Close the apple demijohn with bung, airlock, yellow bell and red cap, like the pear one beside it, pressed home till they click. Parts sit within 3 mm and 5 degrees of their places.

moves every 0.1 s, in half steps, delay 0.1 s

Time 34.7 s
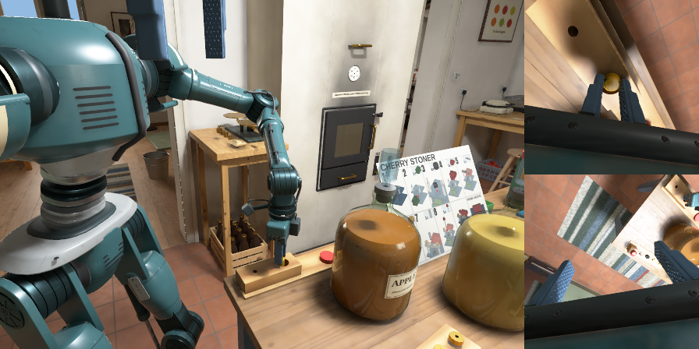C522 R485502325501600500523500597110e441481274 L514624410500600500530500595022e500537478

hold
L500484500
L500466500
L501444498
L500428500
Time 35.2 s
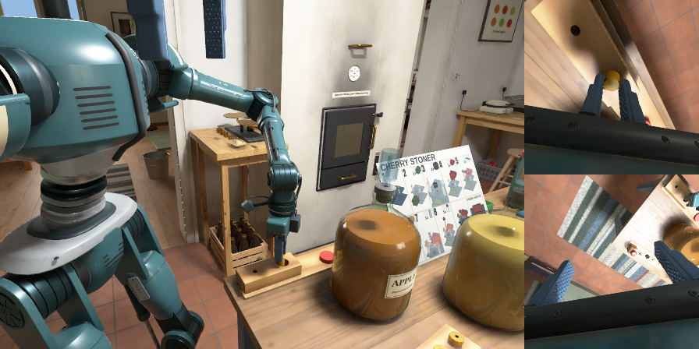C522 R485502325501600500523500597110e441481274 L514620410500600500530500595022e500536479

L503408499
L505398497e506448513
L508394496
L509390497
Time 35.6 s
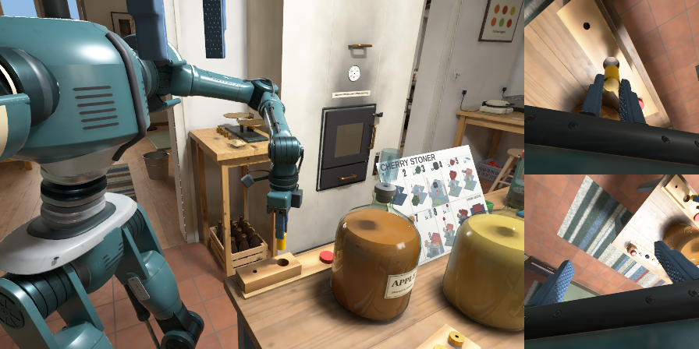C522 R485502325501600500523500597110e441481274 L514602410500600500530500595022e501527482

L512392496
L515394494
L520396492
Re500502500 L525394489e508448490
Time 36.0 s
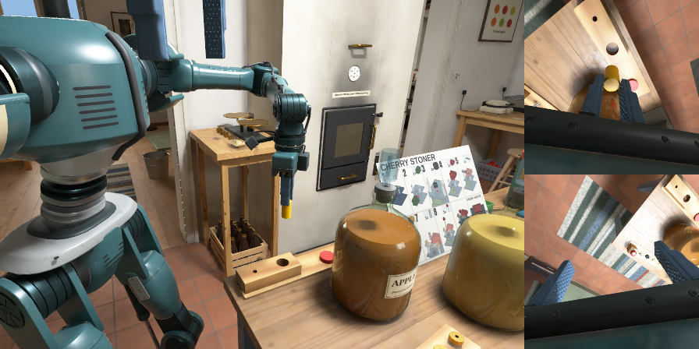C522 R485502325501600500523500597110e441481274 L516579409500600500530500595022e502518483

L531396489
L535398488
L542402487
L548406482
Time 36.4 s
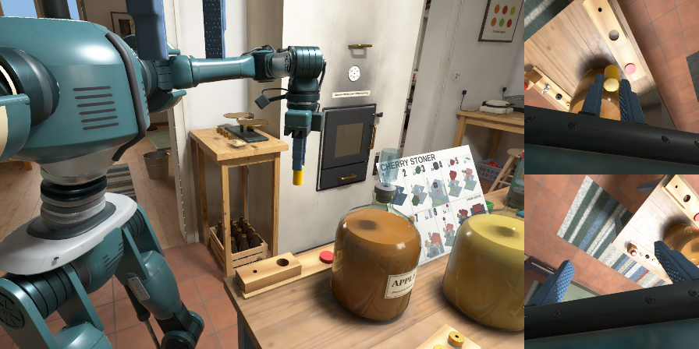C522 R485502325501600500523500597110e441481274 L522556407500600500530500595022e503507480

L559412479
L569420476
L578430473e512460437
L585442471e511462428
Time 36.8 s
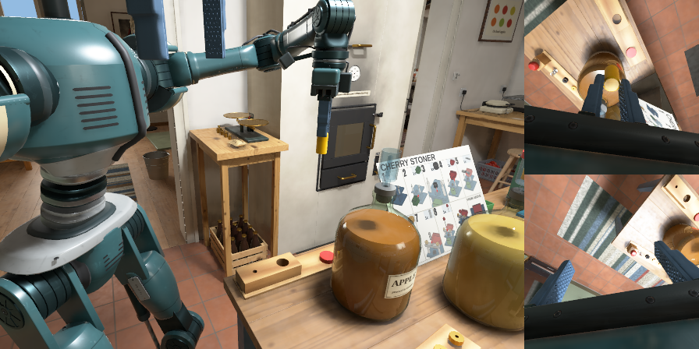C522 R485502325501600500523500597110e441481274 L534537403499600500530500595022e506499471

L592460469e510474419
L595476468e507484408
L585494471e505494409
L569506476e499498420
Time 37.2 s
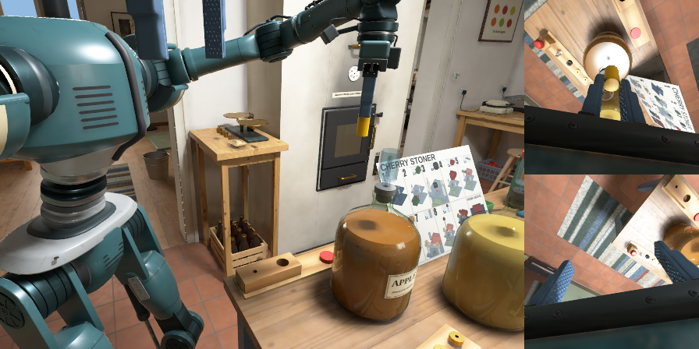C522 R485502325501600500523500597110e441481274 L553527397499600500530501595022e508493453

L552514483
L532514492
L516510497
hold
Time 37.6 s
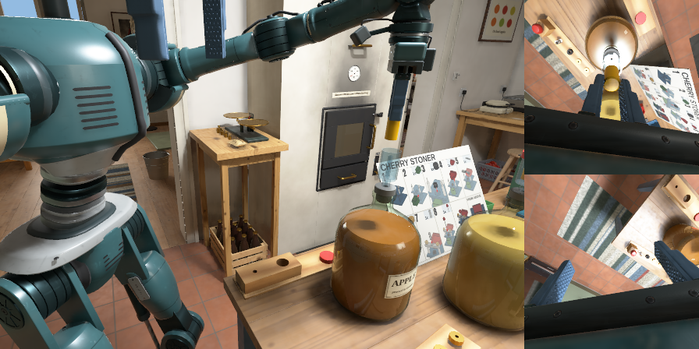C522 R485502325501600500523500597110e441481274 L564529393499600500530500595022e508493439

hold
hold
L502512501
L500526500
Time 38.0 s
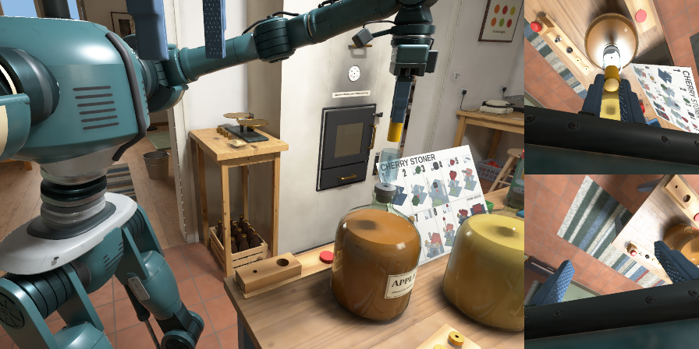C522 R485502325501600500523500597110e441481274 L565529393500600500530500595022e508494438

L500538500
L500542500
L500546500
L500544500
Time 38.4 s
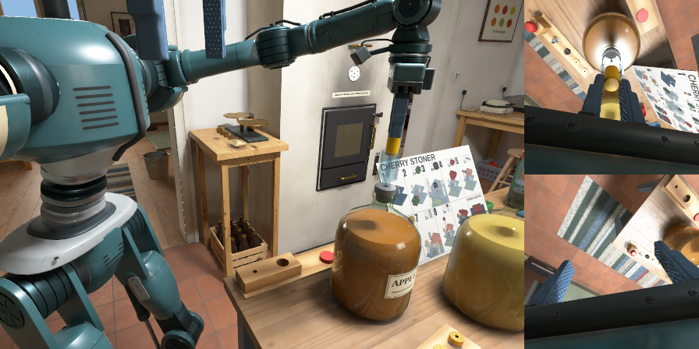C522 R485502325501600500523500597110e441481274 L565537393500600500530500595022e509497440

L500530500
L499514502
L499506502
L500502500
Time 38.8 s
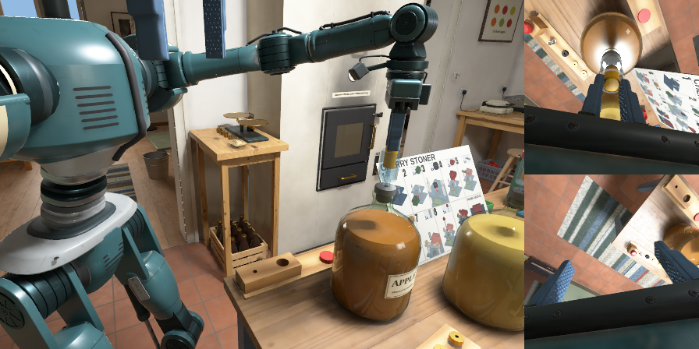C522 R485502325501600500523500597110e441481274 L565543393500600500530500595022e510501443

hold
hold
L500500500500500500515
L500500500500500500512
hold
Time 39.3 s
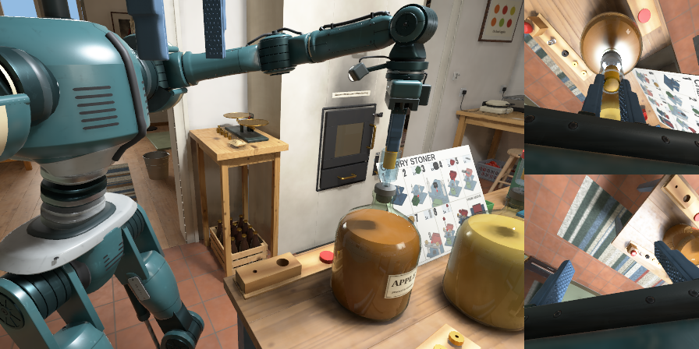C522 R485502325501600500523500597110e441481274 L565543393500600500530500595022e510501443

hold
hold
hold
L497486503500500500532
L492472510
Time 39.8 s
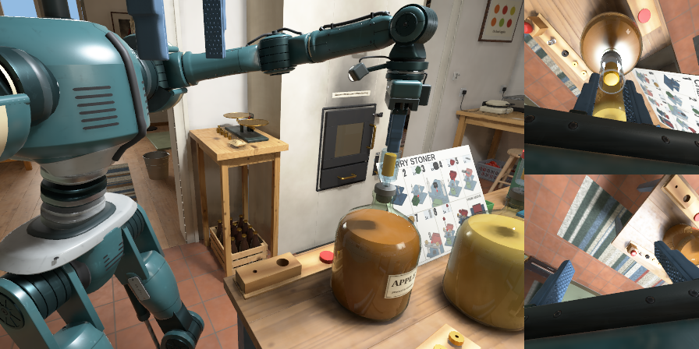C522 R485502325501600500523500597110e441481274 L565543393500600500530500595034e510501443

L484468530
L471478549e498488571
L461500567e494498595
L457524574e487510605
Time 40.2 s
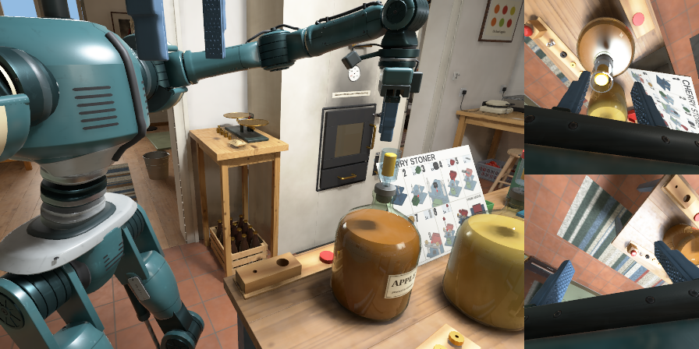C522 R485502325501600500523500597110e441481274 L561538399500600500530500595061e509499451

L458552570500504500500e485530598
L462572563498510499500e481538589
L471584551498512499500
L476592542499512497500
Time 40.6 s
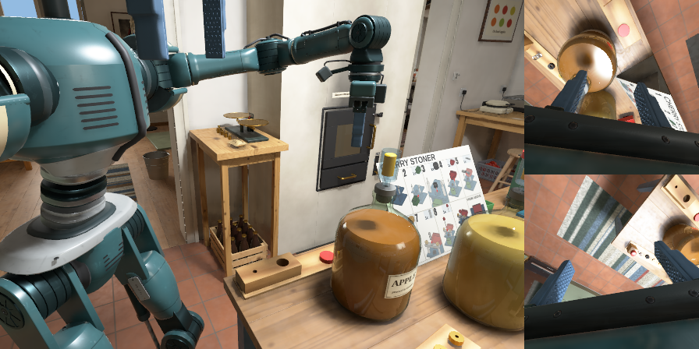C522 R485502325501600500523500597110e441481274 L553547413501600499533500594066e506504472

L481600532499512497500
L486600525499512497500
L487602521499512497500
L490602518499512497500e487538521
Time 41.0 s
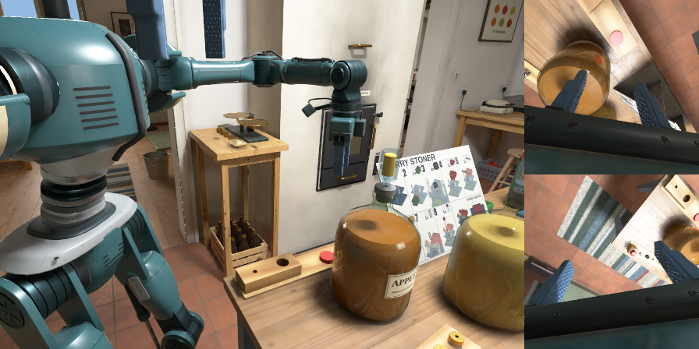C522 R485502325501600500523500597110e441481274 L549568421503600498542500591066e502513482

L492604512499512497500e489534513
L495604509497510497500e494534504
L496606507497512497500
L498604506499512497500
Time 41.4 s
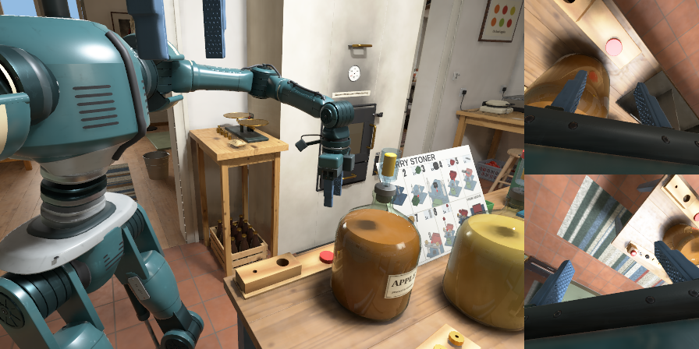C522 R485502325501600500523500597110e441481274 L547590423505600497549501587066e500521485

L499602504499512496500
L499596504497512495500
L497582501497512497500
L498568499499510497500
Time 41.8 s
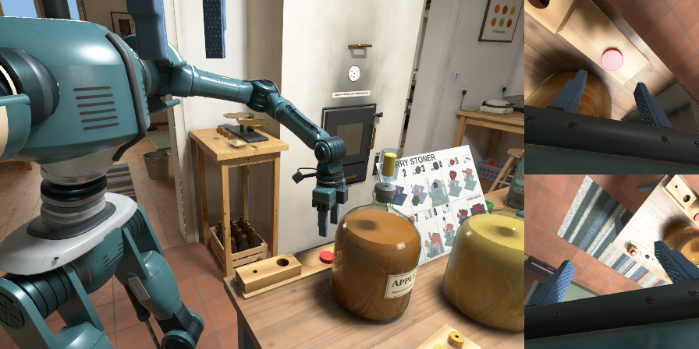C522 R485502325501600500523500597110e441481274 L547612424507600495557500582066e499531483

L500548500499506497500
L500530500
L500514500
L500504500
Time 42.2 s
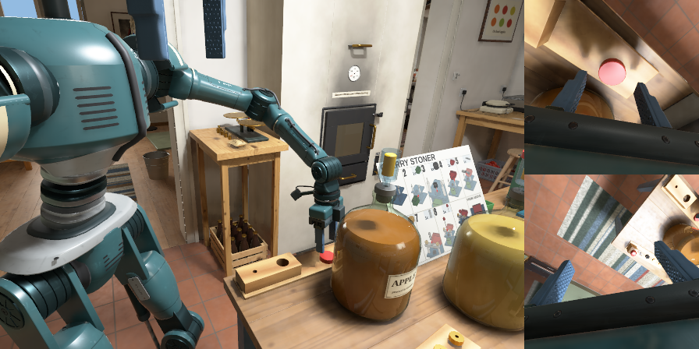C522 R485502325501600500523500597110e441481274 L547623424508599493561501579066e499536481

hold
hold
L504516499
L507532498e506510481
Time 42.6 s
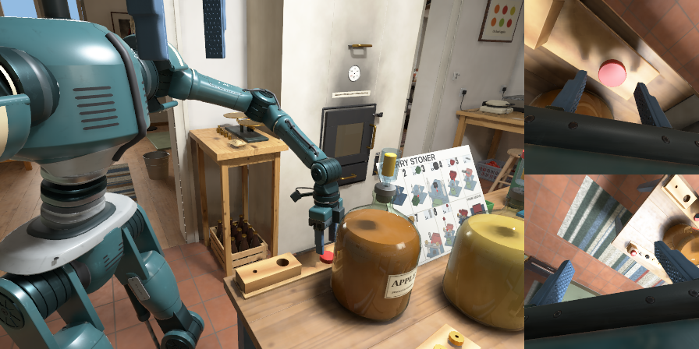C522 R485502325501600500523500597110e441481274 L547624424508599493561500580066e499537481

L506538496
L506534496501500498492
L503524499
L502510501
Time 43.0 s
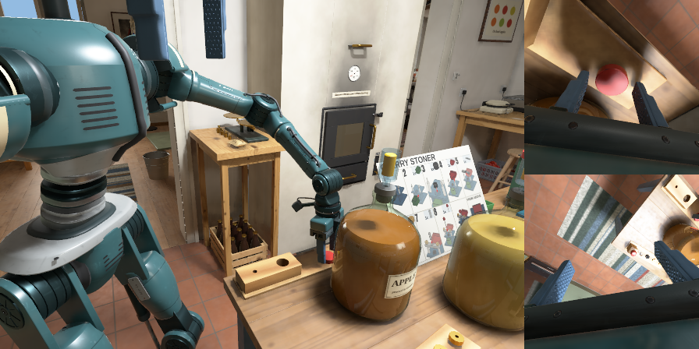C522 R485502325501600500523500597110e441481274 L548632424508599494561500580057e500540477

L500502500
hold
L500500500500500500476
hold
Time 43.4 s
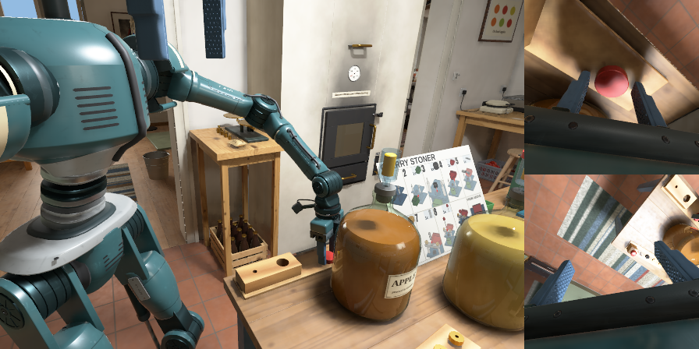C522 R485502325501600500523500597110e441481274 L548632424509599494561500580053e500540476

hold
hold
hold
hold
L500484500
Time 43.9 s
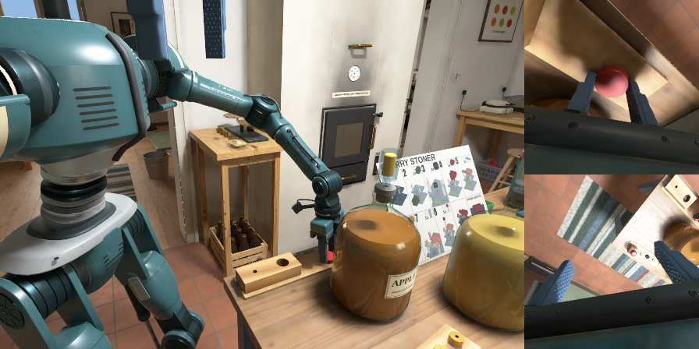C522 R485502325501600500523500597110e441481274 L548632424509599494561500580043e500540476

L500466500
L501444498
L501426498
L501410498499496502500
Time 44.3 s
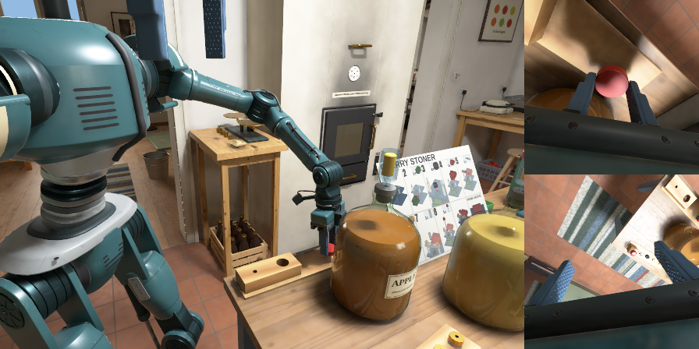C522 R485502325501600500523500597110e441481274 L548623423509599494561500580043e500537479

L503398497499492502500e503450522
L503392497500490500500e505448516
L504392495502490501500e501452515
L505392491500490500500e504454508
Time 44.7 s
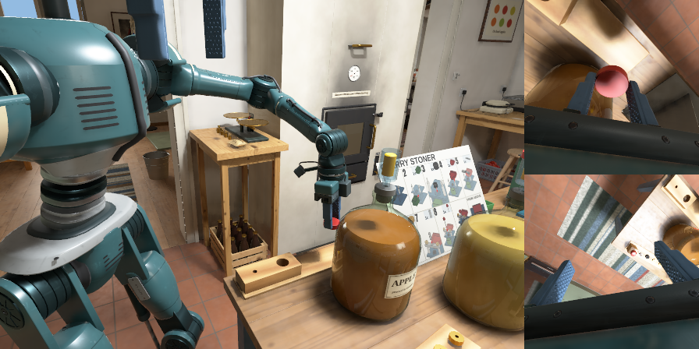C522 R485502325501600500523500597110e441481274 L548601423509599494556500583043e500527484

L505392491499490502500
L508392488499488502500
L509394484500488500500
L511396480500490500500
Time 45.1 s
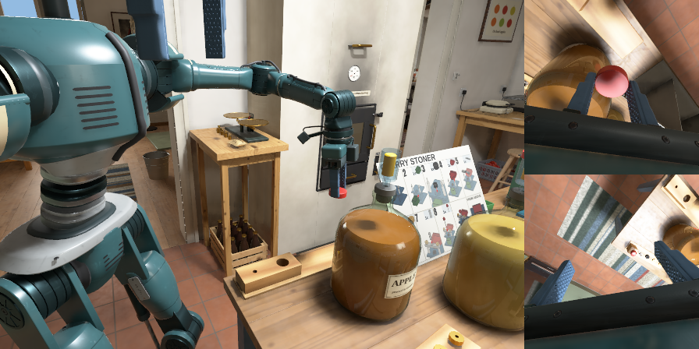C522 R485502325501600500523500597110e441481274 L550578421509599494549500587043e500518485

L511394478500490500500
L517394474500490500500e514452469
L519398468502490501500
L524404459502490501500
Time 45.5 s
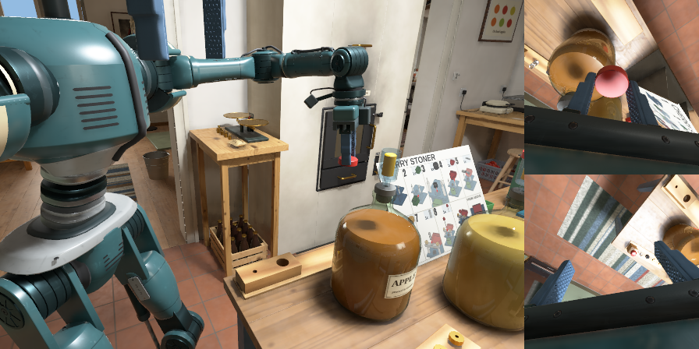C522 R485502325501600500523500597110e441481274 L553555416510599495542500591043e503509481

L527410450500490500500
L535422440500490500500
L540438431500488500500
L537468432501490498500
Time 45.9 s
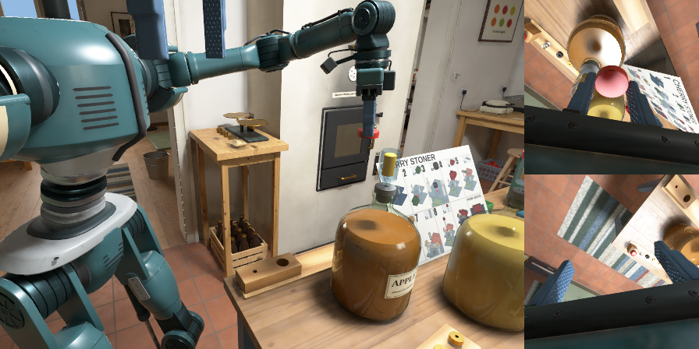C522 R485502325501600500523500597110e441481274 L559537405509600496535500593043e507500467

L533492439501490498500
L524508458
L517512474
L508510488499500497500
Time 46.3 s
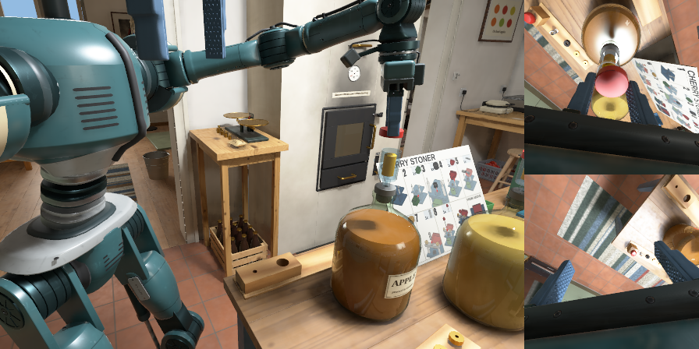C522 R485502325501600500523500597110e441481274 L565535393509600497530500595043e509498450

hold
hold
hold
L500514500
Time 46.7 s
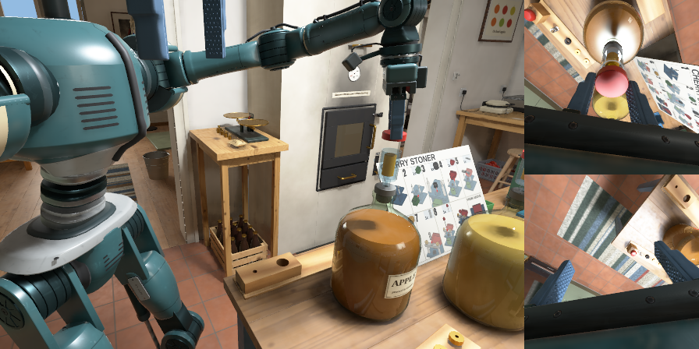C522 R485502325501600500523500597110e441481274 L565536393510599497530500595043e510499448

L500528500e503506505
L500528500
L502518501
L499512502
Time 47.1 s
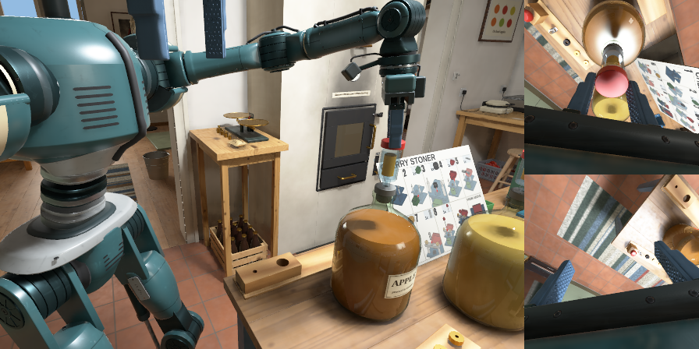C522 R485502325501600500523500597110e441481274 L565541392510599497530500595043e510500449

L499508502
L500508500
L500508500
L500510500
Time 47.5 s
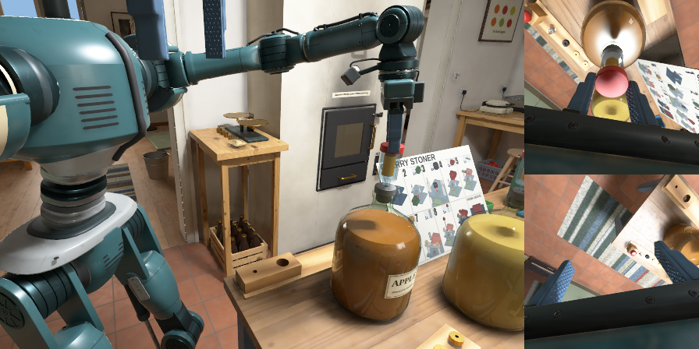C522 R485502325501600500523500597110e441481274 L565543393510599497530500595043e510501450

L500510500
L500514500
L500518500
L500524500
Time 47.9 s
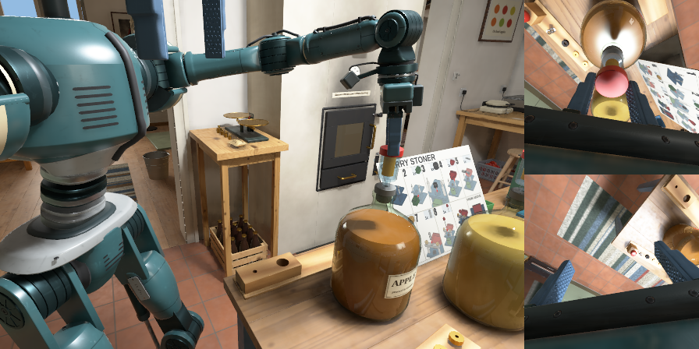C522 R485502325501600500523500597110e441481274 L565544393511599496530500595043e510502450

L500526500
L500526500
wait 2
L500514500
L500504500
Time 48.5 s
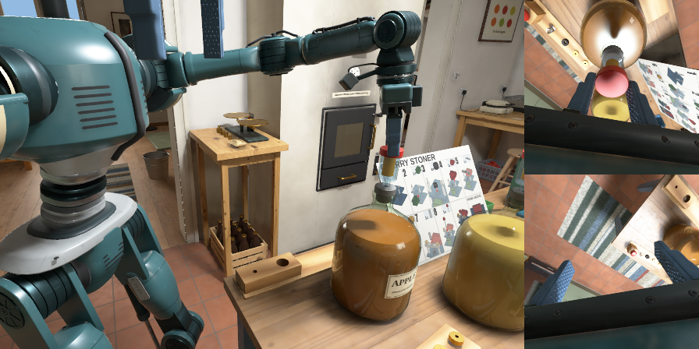C522 R485502325501600500523500597110e441481274 L565545393512599496530500595043e510502450

L500498500
L500496500
hold
hold
L500498500500500500515
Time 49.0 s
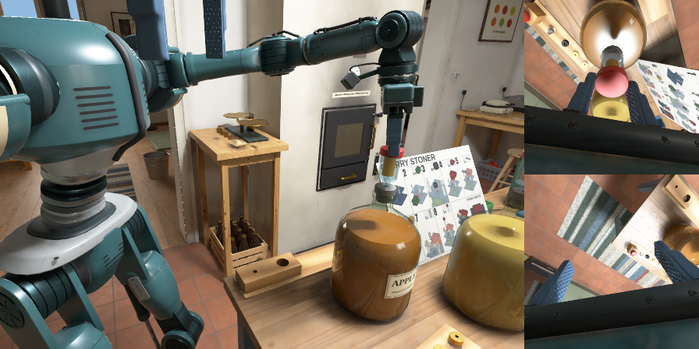C522 R485502325501600500523500597110e441481274 L566545393510599497530500595043e510502450

L498500499
hold
hold
hold
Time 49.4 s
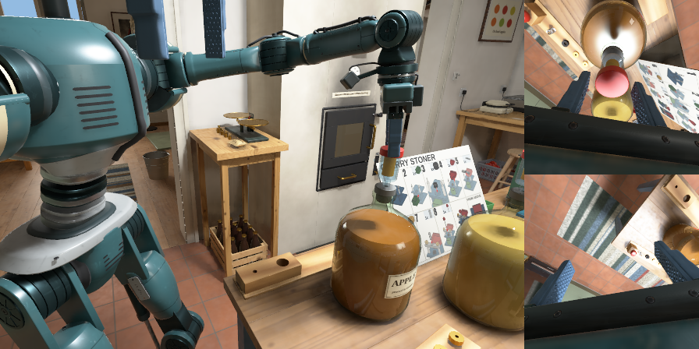C522 R485502325501600500523500597110e441481274 L565544392510599497530500595058e510502450

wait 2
L500488500500500500522
L500472500
L499456504
L494448506
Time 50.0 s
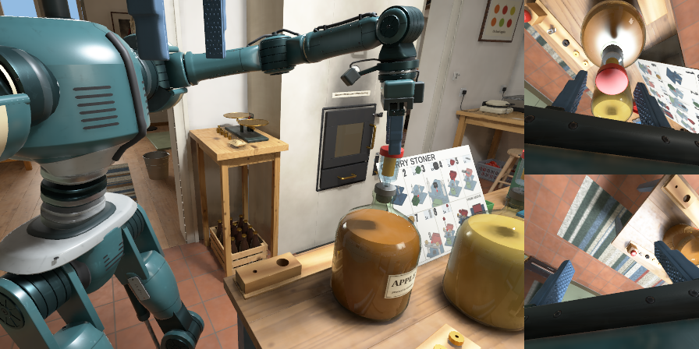C522 R485502325501600500523500597110e441481274 L565542393510599497530500595069e510501449

L484452516
L474462527e494478536
L459476541e490482564
L448484550e488494576
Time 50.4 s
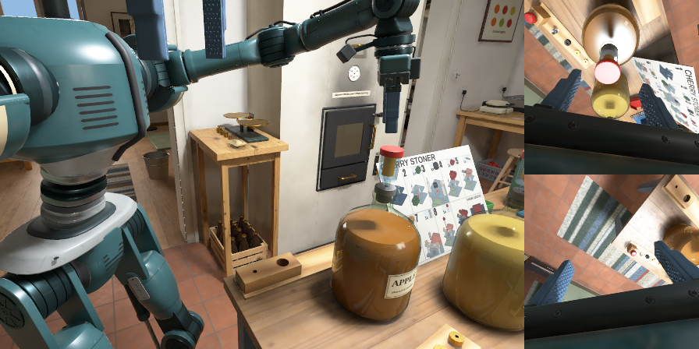C522 R485502325501600500523500597110e441481274 L562532396511599497530500595080e509496453

L450492549e488502570
L459498541
L472500529
L482502517
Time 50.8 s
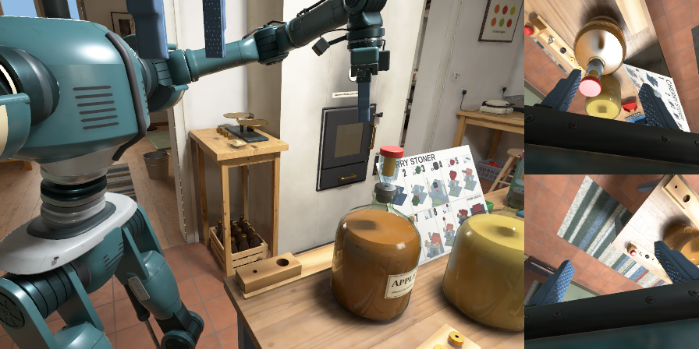C522 R485502325501600500523500597110e441481274 L552530406511599497530500595080e506496468

L491500508
hold
hold
hold
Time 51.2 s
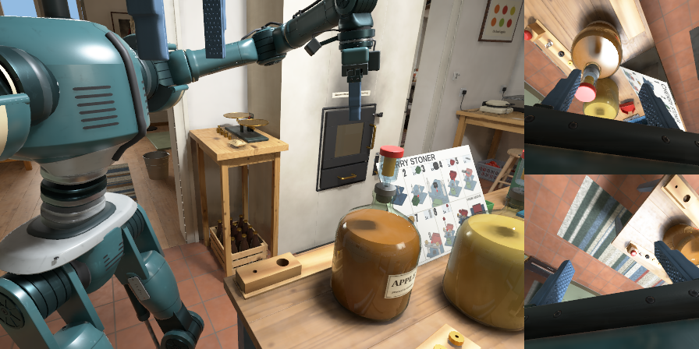C522 R485502325501600500523500597110e441481274 L550530408511599497530500595080e505496471

hold
hold
hold
hold
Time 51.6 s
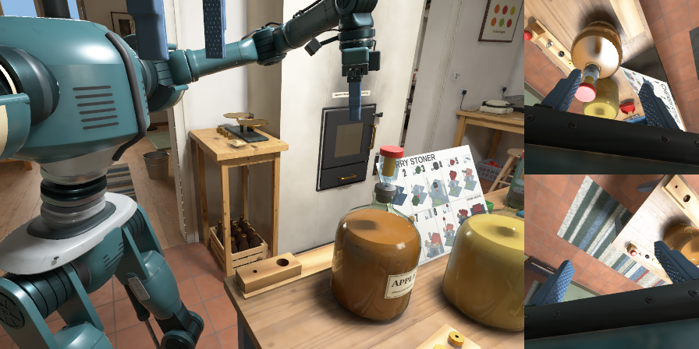C522 R485502325501600500523500597110e441481274 L550530408510599497530500595080e505496471

hold
hold
hold
hold
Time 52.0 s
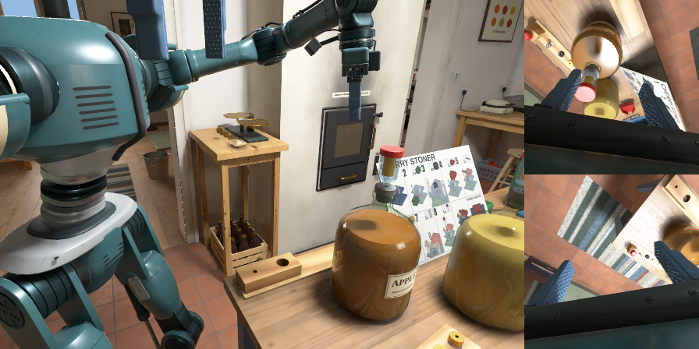C522 R485502325501600500523500597110e441481274 L550530408510599497530500595080e505496471

done
